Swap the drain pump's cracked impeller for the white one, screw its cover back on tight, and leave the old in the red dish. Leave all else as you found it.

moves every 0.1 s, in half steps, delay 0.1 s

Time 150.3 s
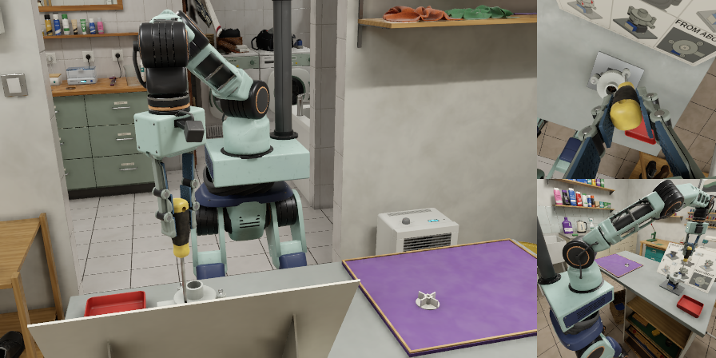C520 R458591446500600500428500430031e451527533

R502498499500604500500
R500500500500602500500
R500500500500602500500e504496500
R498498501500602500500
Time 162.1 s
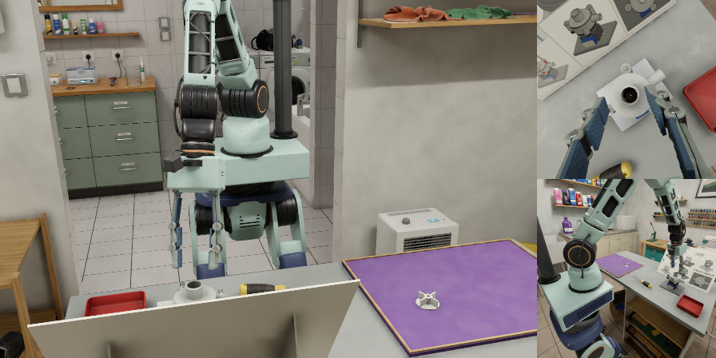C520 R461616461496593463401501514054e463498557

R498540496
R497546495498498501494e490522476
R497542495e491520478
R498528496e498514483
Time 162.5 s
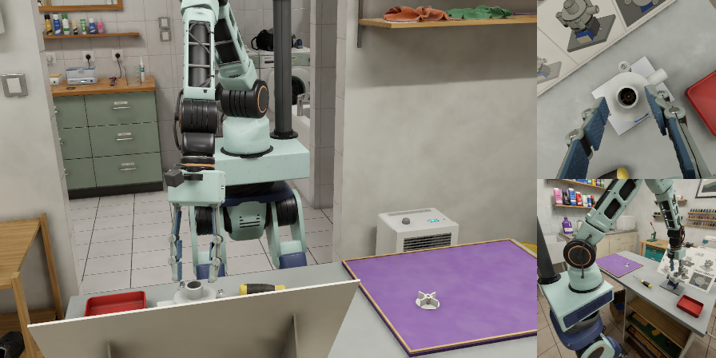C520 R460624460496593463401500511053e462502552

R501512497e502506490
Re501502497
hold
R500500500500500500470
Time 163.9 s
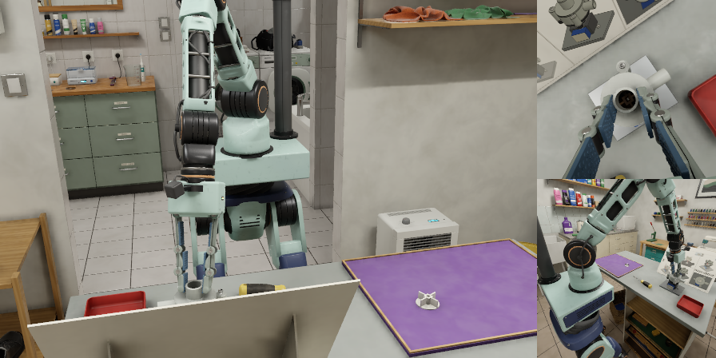C520 R460627460496593463401500511031e461503550

R500488500
hold
hold
R500498500
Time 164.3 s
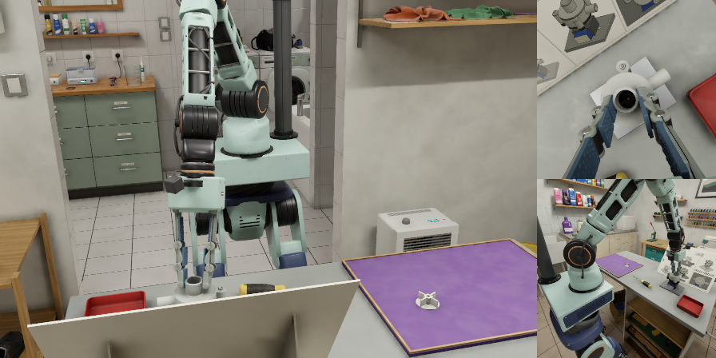C520 R460625459496593463401500511031e461503551

hold
hold
hold
R500488500
R500474500
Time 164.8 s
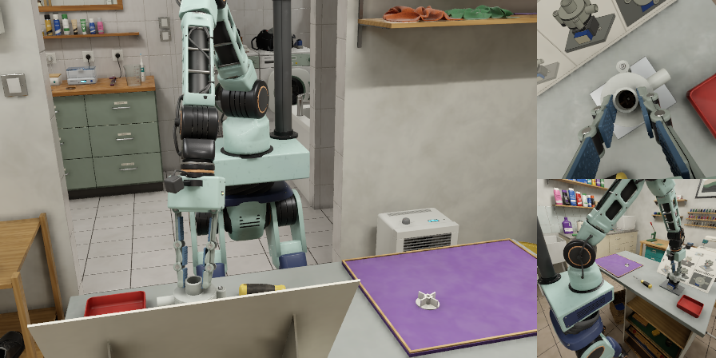C520 R460625460496593463401500511031e461502551

R507452501500496500500
R519438502500494500500
R552438505500492500500
R589456506500488500500
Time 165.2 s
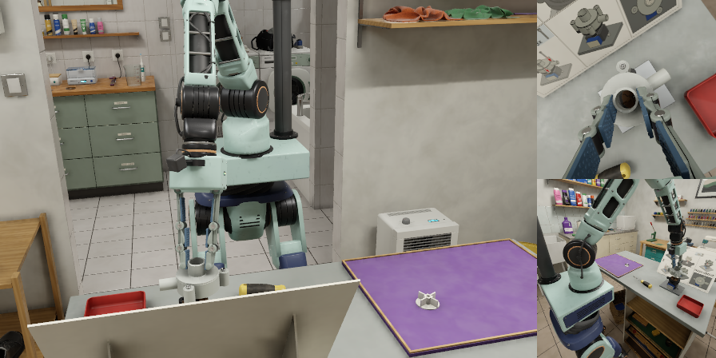C520 R463614460497593463400500508031e462499556

R608484505501484502500
R612508508503484501500
R607532508502486499500
R600552507499486498500
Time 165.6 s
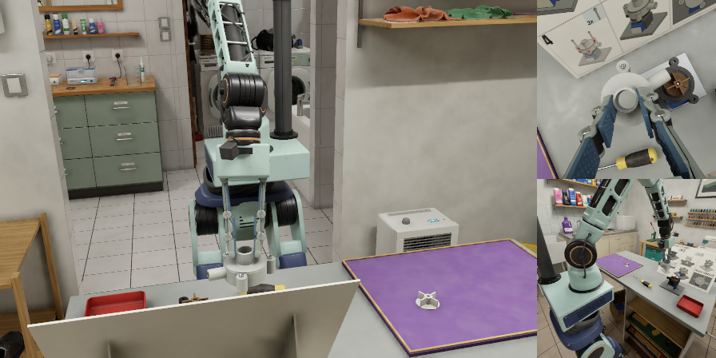C520 R487612461500593463400499497031e470496558

R587570507499484498500
R572582506499484498500
R551584503500486500500
R533580503500488500500
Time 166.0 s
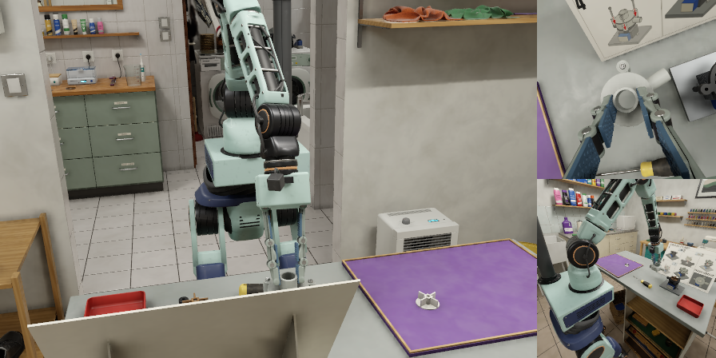C520 R505628462505593464401500486031e478502549

R517568503499490498500
R508558503499494498500
R505540502
R503526501500498500500
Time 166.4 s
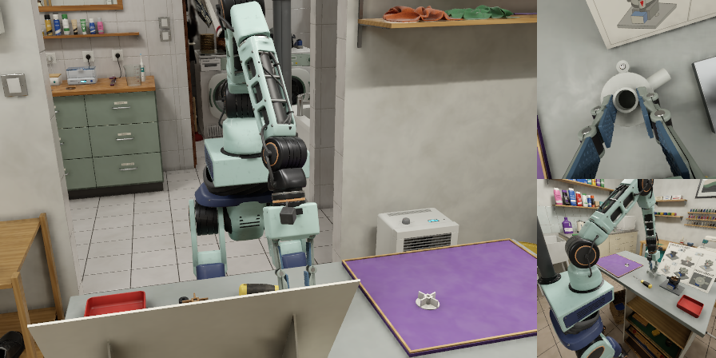C520 R508643462508593464402500480031e483509541

R500518500
R498512501
R500506500
hold
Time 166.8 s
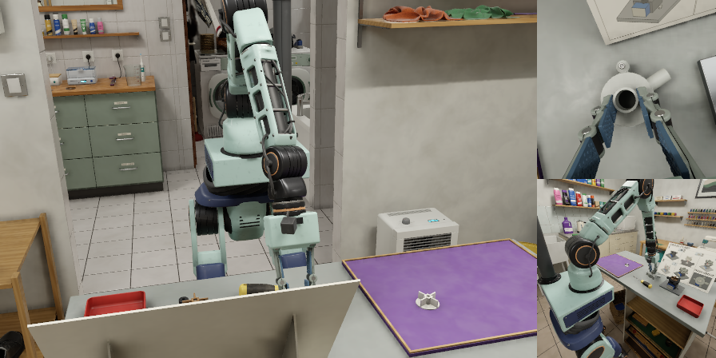C520 R508646462508593464402500479031e484512539

hold
R500502500500500500522
hold
hold
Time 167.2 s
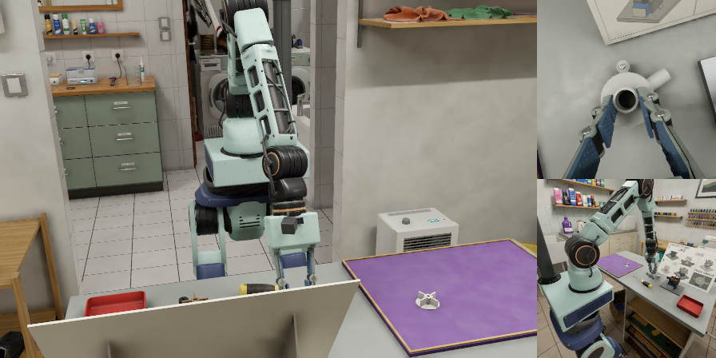C520 R508646462508593464402500479034e485512539

hold
R498498501
hold
R500500500
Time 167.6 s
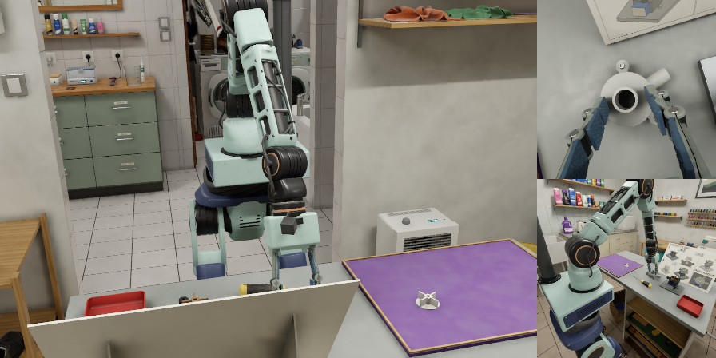C520 R508646463508593464402500479054e484512538

hold
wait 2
R499488503
R498474505500500500503
R496454509500500500503
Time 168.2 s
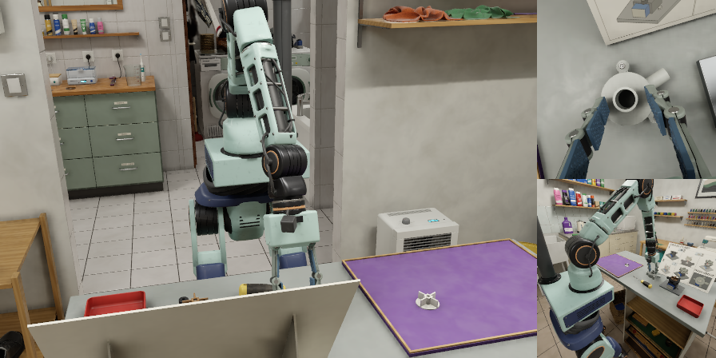C520 R508645463508593464402500479054e484511539

R488434511500500500503e465462538
R470416511e448456547
R449410510501500502503e439456556
R429418507e433464554
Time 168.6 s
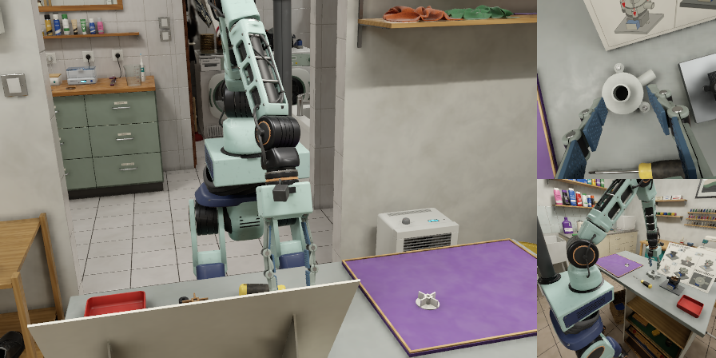C520 R504629465507593463402500479061e477503547

R411432502502498499503e432476548
R397450496e431486537
R391468493e432498526
R389490489
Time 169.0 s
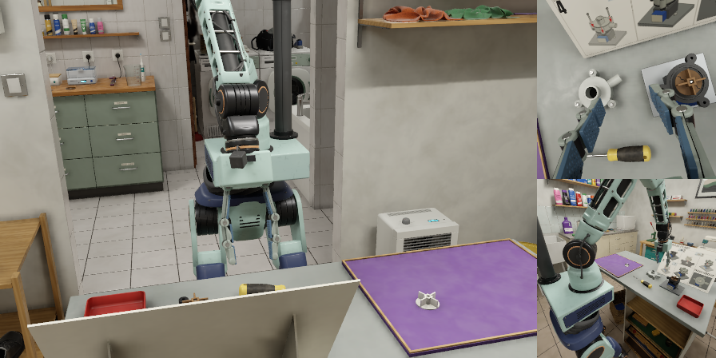C520 R484616466508593464402500478065e463497558

R393508485
R411528485
R436538485
R465536489
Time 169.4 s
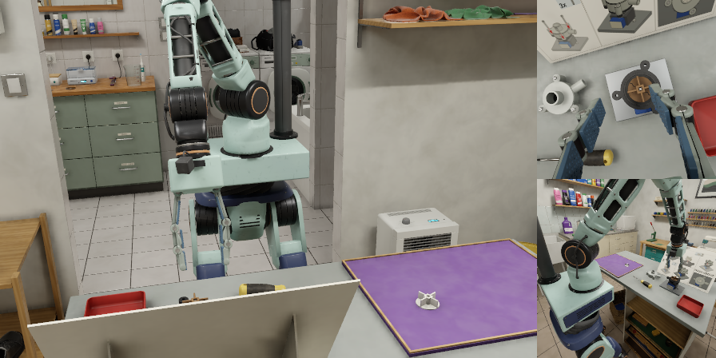C520 R463619463508593464402500478065e450501559

R485526492
R496514497
hold
hold
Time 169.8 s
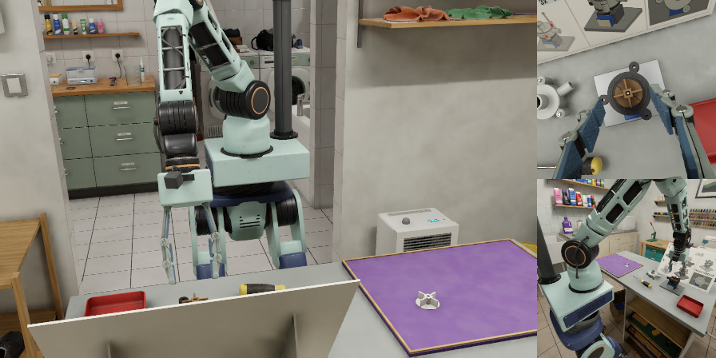C520 R459623462508593464402500478065e447504556

R500500500
R500502500
R501510497
R500522496
R501538493
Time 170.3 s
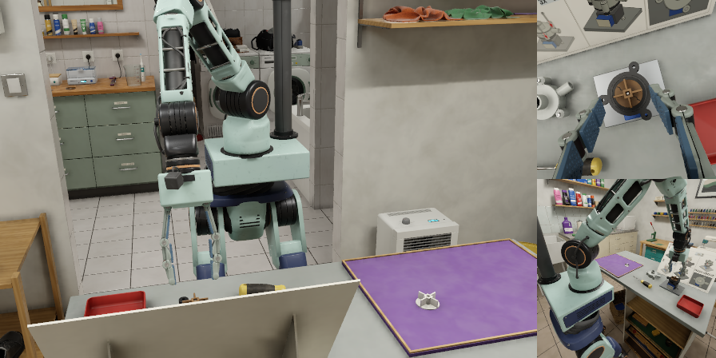C520 R459624462508593464402500478065e447505555

R502548490500500500495
R502540490
R500528496
R500512500
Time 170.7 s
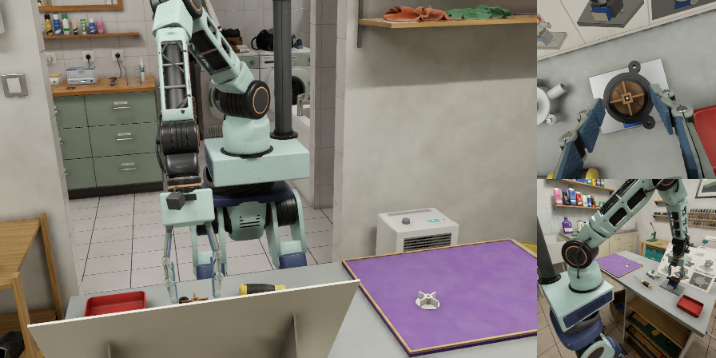C520 R460633460508593464402500478065e447509550

hold
hold
R500500500500500500474
hold
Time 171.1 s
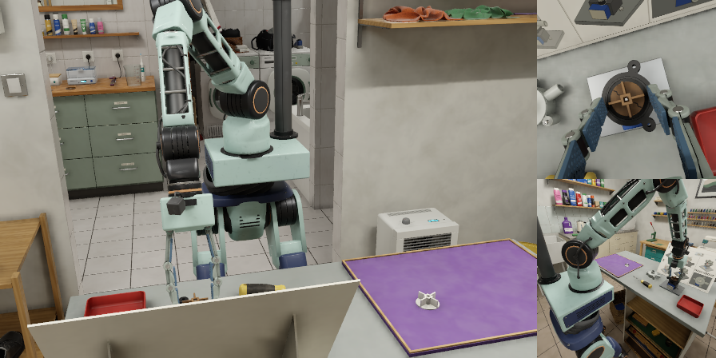C520 R460635460508593464402500478060e447510549

hold
hold
hold
hold
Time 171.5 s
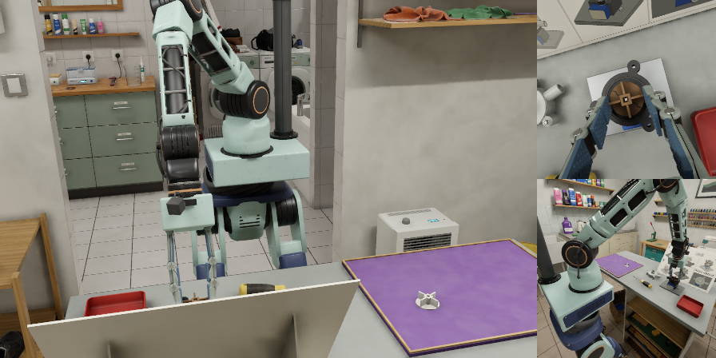C520 R460635460508593464402500478046e447510549

hold
hold
R500490500
R500476500
R495454503500504500500
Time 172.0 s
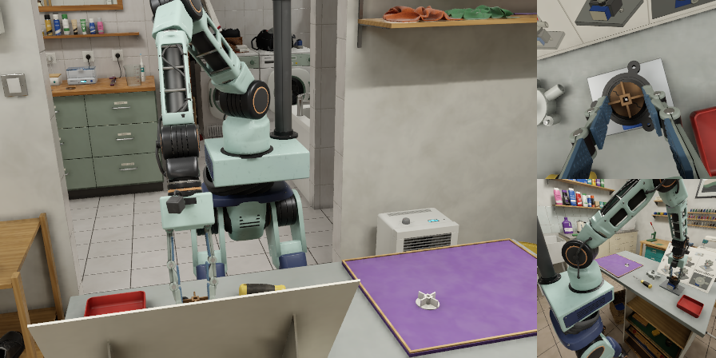C520 R460633460508593464402500478046e447510549

R483438506500510500500
R452440520502520499500
R422452533502528499500
R405476539500532500500
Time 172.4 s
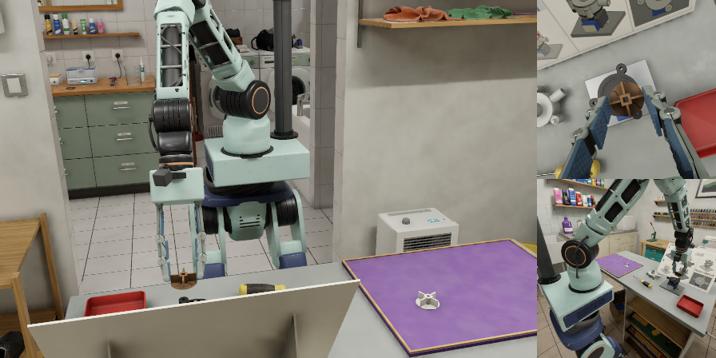C520 R452621463504593464401500489046e448503556

R398498543501532502500e487486531
R398518543501532502500
R405534542502532499500
R415554536500534500500
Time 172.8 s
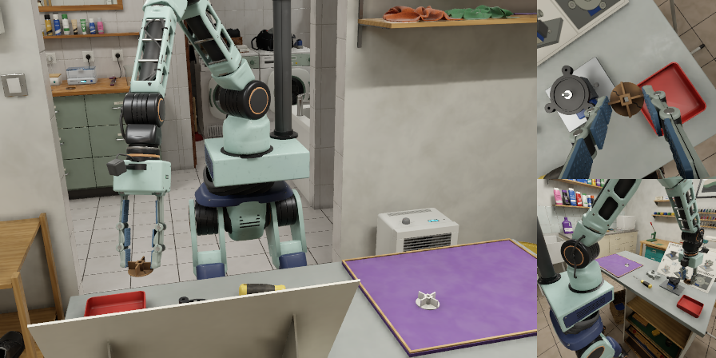C520 R431622472495593464401500514046e446500564

R426570531501532502500
R450574521501528502500
R471568513499524503500
R486550507499516503500
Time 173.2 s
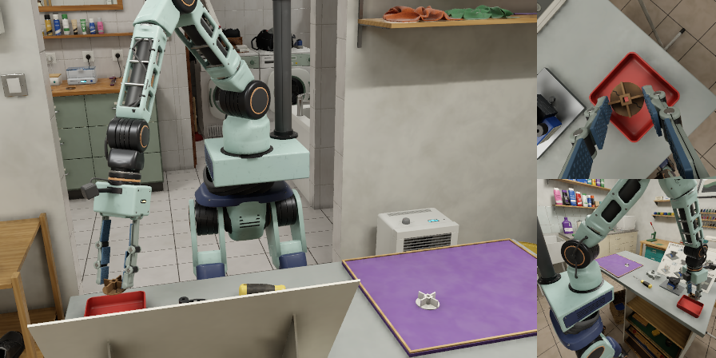C520 R417636478487593466407500536046e443505558

R495530503501508502500
R498514501
R500504500500502500500
hold
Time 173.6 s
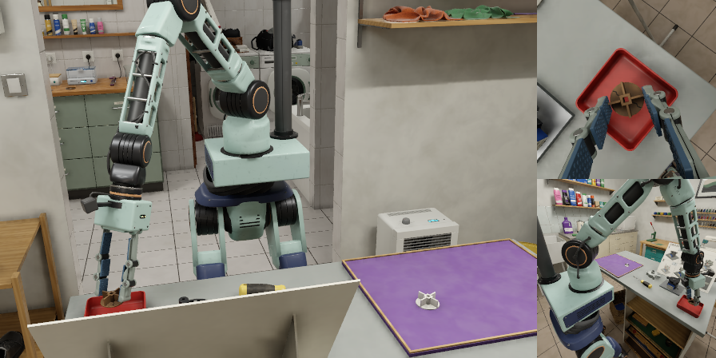C520 R415642479485593467409499541046e445508553

hold
R505512497
R508526498
R505538497
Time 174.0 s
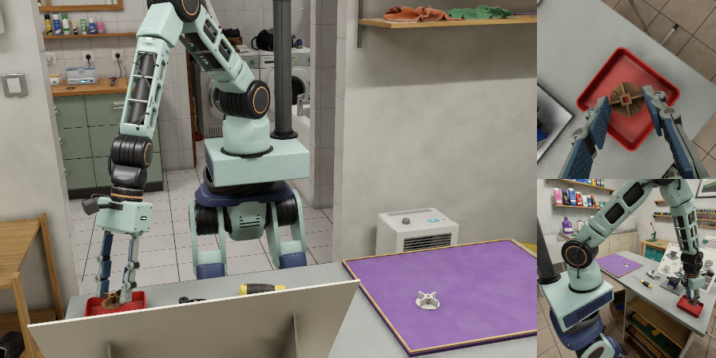C520 R416644479485593467409500542046e445508552

R502544499
R500538500
R500524500
R500510500
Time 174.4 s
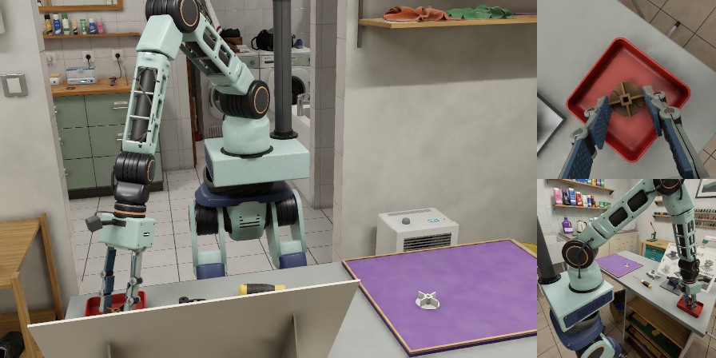C520 R416652478485593467409500542046e445513546

hold
hold
R501502502500498500510
hold
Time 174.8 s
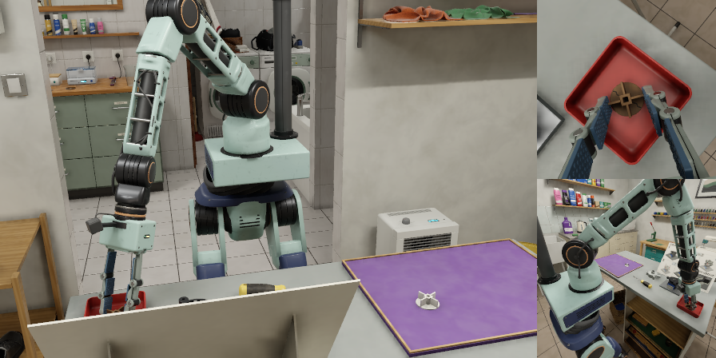C520 R416653478484593467409499541046e445514546

R500500500500500500500
hold
hold
hold
R501488502
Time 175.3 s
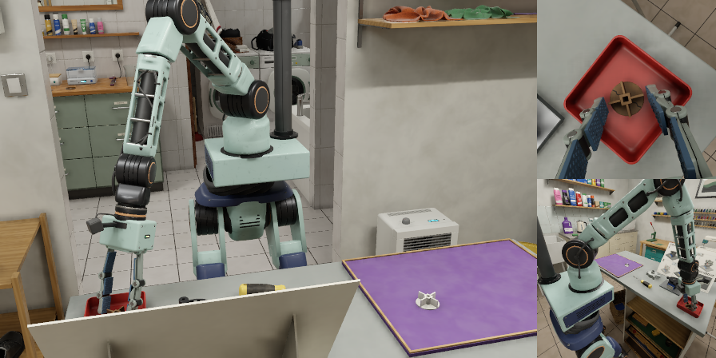C520 R417653479484593467409499541056e445514546

R505474504
R518454509500494500500
R538440512500488500503
R568438515500484500500
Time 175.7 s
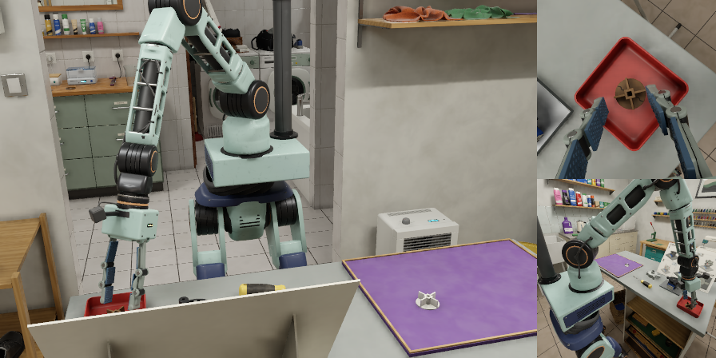C520 R419646480485593466408499538056e446510549

R595444514500480500504
R611456511500478500500
R615468511502478499500
R615476511502476499500
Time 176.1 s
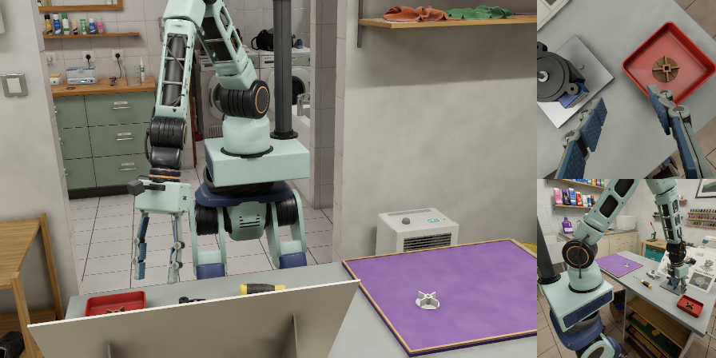C520 R440634483490593464403499524060e456499558

R617480510502476499500
R617484510499478498503
R619486509499478498500
R619488509502478499500
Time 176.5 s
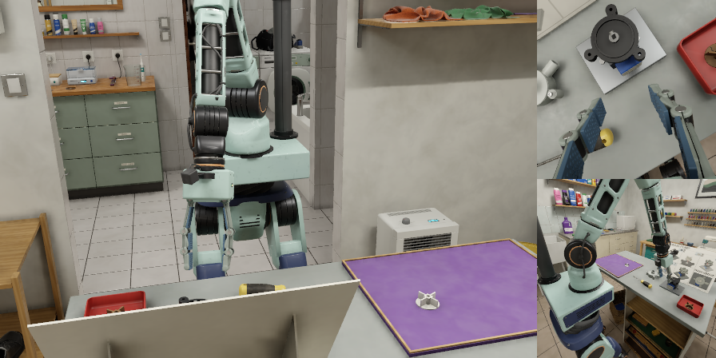C520 R466630485497593463400499507063e468494562

R619492509502478499500
R620492506499476498500
R620494506499476498500e534500501
R618496507500478500503e534504496
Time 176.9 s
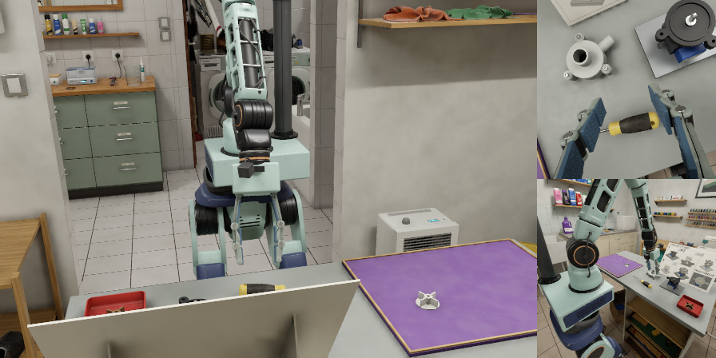C520 R492628486503593463401499490063e479493563

R620498506500478500503e539506493
R621500508501476497500e542508490
R622502505501476497500e541512488
R620504506499478498500e541514484
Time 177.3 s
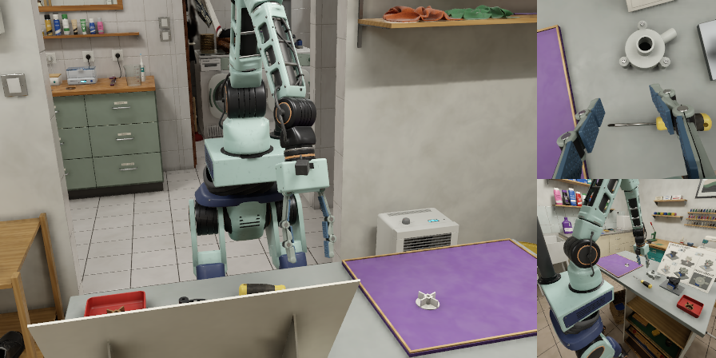C520 R519627487510593464404500473067e488494562

R618506507500478500500e540518482
R620508506499476498500
R619512504499478498500
R618514503499478498500
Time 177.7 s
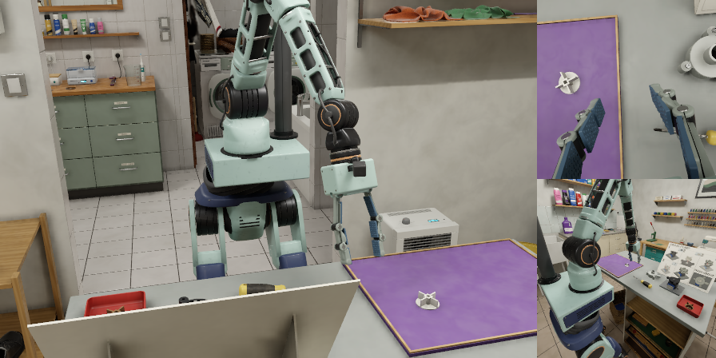C520 R545629488516593466410499457066e497498558

R615520504499478498500
R599526501499480498500
R578530498499482498500
R553526498499488498500
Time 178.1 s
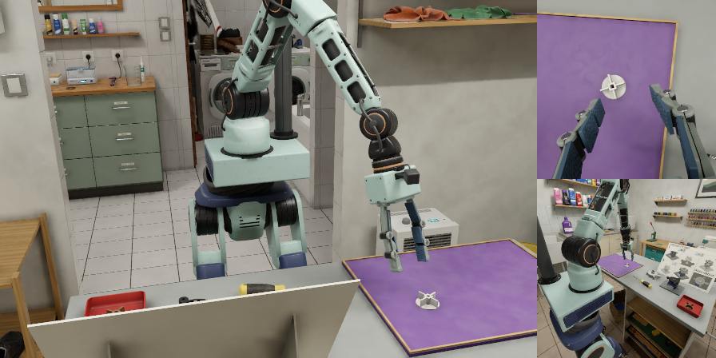C520 R568634488521593469418500443066e508505552

R530518498499494498500
R513508500499496498500
hold
hold
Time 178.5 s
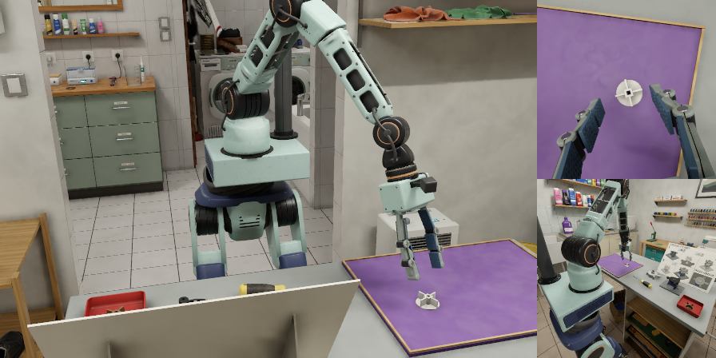C520 R574637488523593470421500439066e512510549

hold
R499508498
R501518497
R504534495
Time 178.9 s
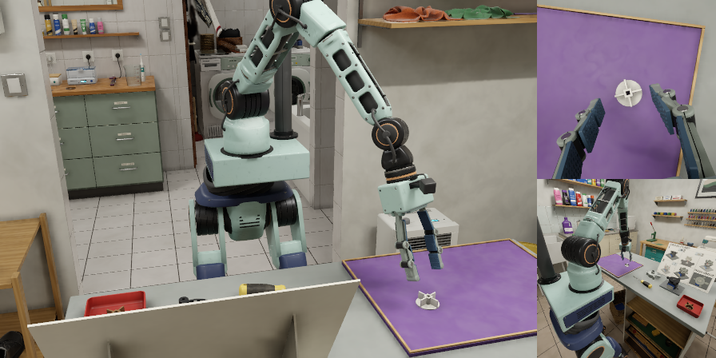C520 R574639488523593470421500439066e512510549

R505544493
R505548493
R505544493500500500494
R504532494
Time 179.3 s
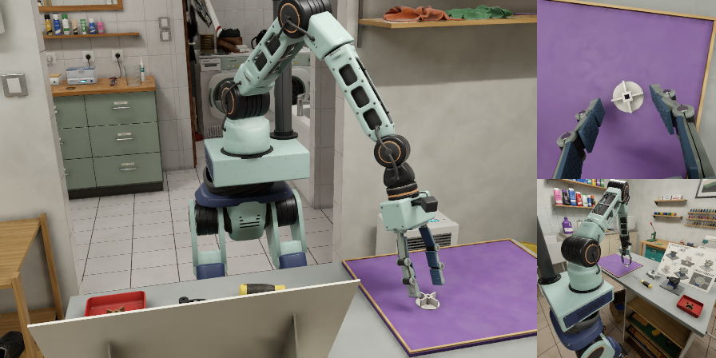C520 R575648486523593470421500439066e517516546

R502520499
R500510500
hold
hold
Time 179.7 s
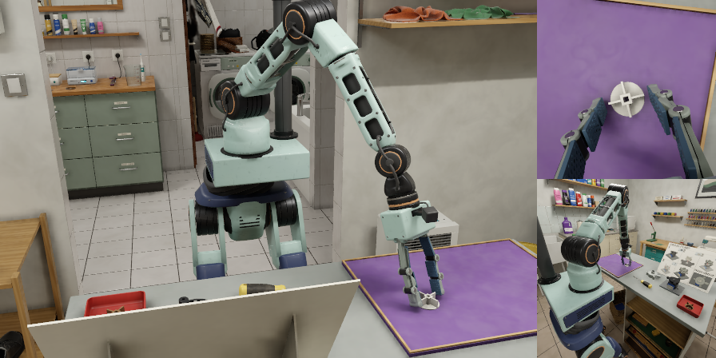C520 R576652486523593470421500439060e519519544

R500500500500500500476
hold
hold
hold
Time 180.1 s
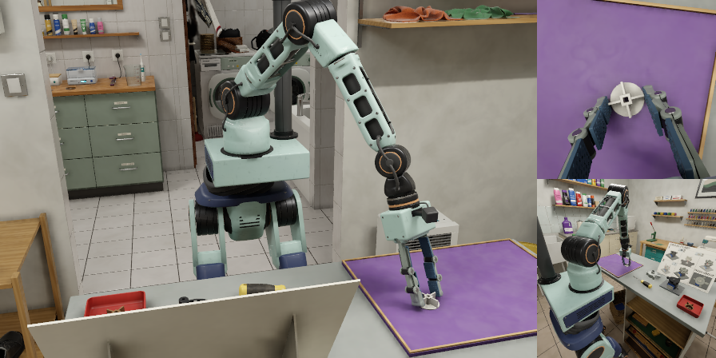C520 R576652486523593470421500439047e519519544

hold
hold
hold
hold
R500488500
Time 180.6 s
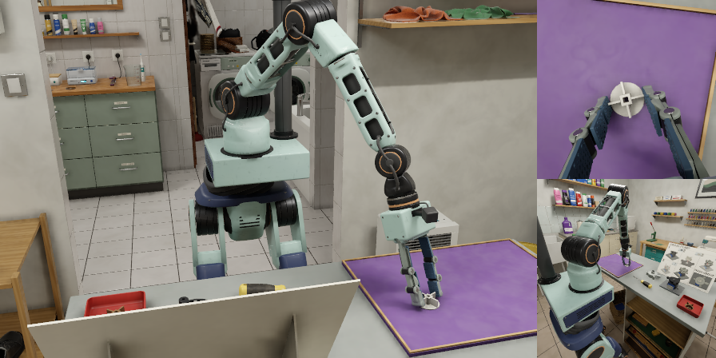C520 R576652486523593470421500439046e519519544

R497474499
R488454499500502500500
R477436494500506500500
R454424490501508502500
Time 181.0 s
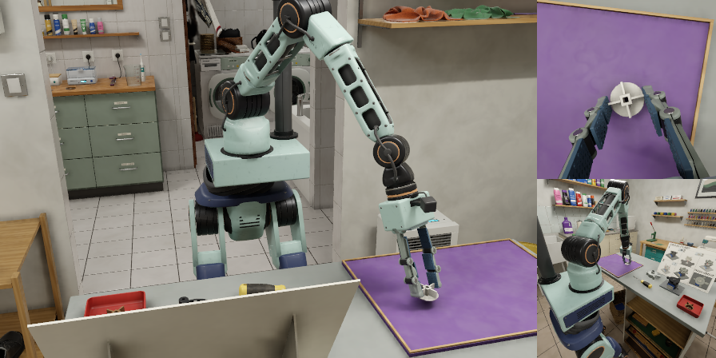C520 R574645486523592469420500440046e516516546

R431426484503510501500
R413436479502510499500
R402448476500510500500
R398458476501510502500
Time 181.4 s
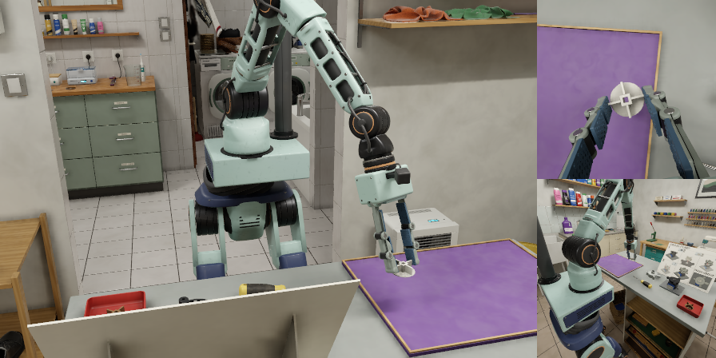C520 R558629482520593468416500446046e503505550

R394466473503512501500
R392472472502512499500e428482508
R390476473500510500500e431484510
R391482475501510502500e438488511
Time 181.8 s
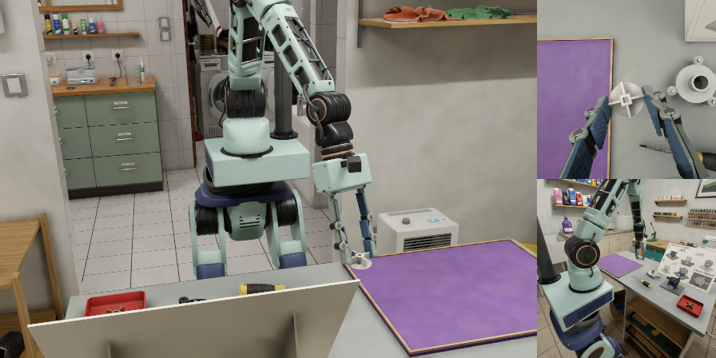C520 R535622476518593467411500454046e487499553

R390486473501512502500
R390490473500512500500
R388492474500510500500
R388494474500510500500
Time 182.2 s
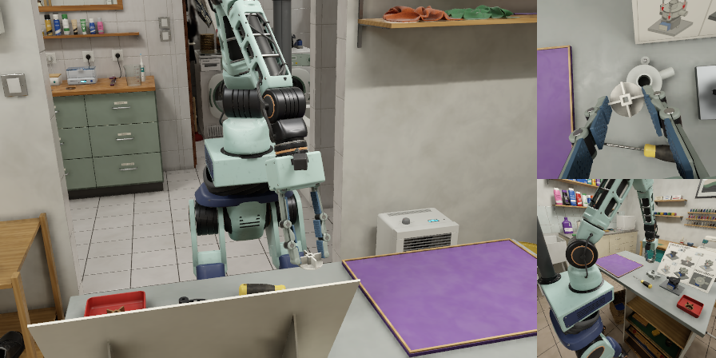C520 R510619471515593466408500461046e474497556

R390498473500512500500
R389502471498512501500
R390508473498510501500
R391514475500510500500
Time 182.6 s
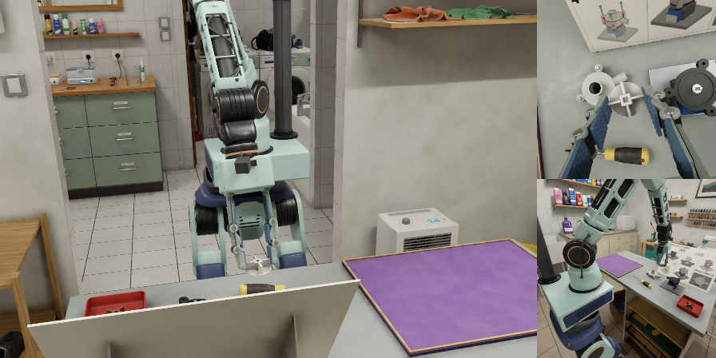C520 R486619465512593464405500469046e463498557

R394518473500512500500
R410528478499510503500
R431534484499508503500
R456528489498506501500
